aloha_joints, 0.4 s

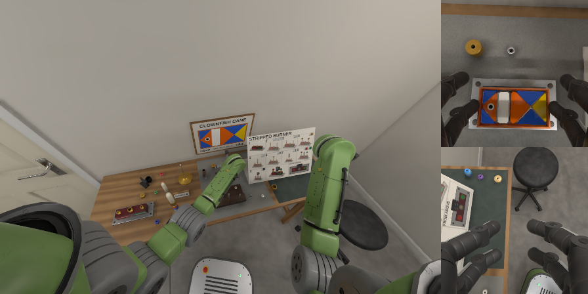R joints 12 -36 96 63 108 129 -92, 465 -385 301, 20 -46 -86, -92 -40 1, 28, tips 18 -23 147, 18 22 146, -18 23 146, -18 -23 146. L joints -26 3 46 41 1 -83 165, 617 35 67, 46 17 -87, 36 -93 0, 100, tips 18 58 147, 18 -58 147, -18 -49 148, -18 49 148. Torso joints 836. Base. Camera 111 9 831, 66 8 -75, 13 -99 0
[-0.457, 0.059, 0.797, 0.719, 0.025, -1.454, 2.881, 0.79, 0.018, 0.058, 0.147, 0.018, -0.058, 0.147, -0.018, -0.049, 0.148, -0.018, 0.049, 0.148, 0.207, -0.636, 1.682, 1.100, 1.892, 2.254, -1.609, 0.22, 0.018, -0.023, 0.147, 0.018, 0.022, 0.146, -0.018, 0.023, 0.146, -0.018, -0.023, 0.146, 0.836, 0.000, 0.000, 0.000]

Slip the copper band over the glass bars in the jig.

[-0.456, 0.072, 0.771, 0.705, 0.009, -1.422, 2.879, 0.80, 0.018, 0.057, 0.147, 0.018, -0.058, 0.147, -0.018, -0.034, 0.148, -0.018, 0.034, 0.147, 0.207, -0.637, 1.682, 1.100, 1.892, 2.254, -1.609, 0.23, 0.018, -0.023, 0.147, 0.018, 0.022, 0.146, -0.018, 0.023, 0.147, -0.018, -0.023, 0.146, 0.836, 0.000, 0.000, 0.000]
